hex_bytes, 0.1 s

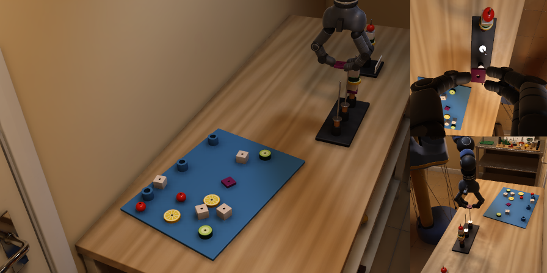R 316 687 1250, 0 100 0, 89 0 -46, 25, tips 0 -25 159, 15 23 160, -15 23 160. Base. Camera 897, -5 58 81, 100 8 0

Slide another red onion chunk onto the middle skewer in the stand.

89F833814800800800EDF800800800800800800800800800800800800
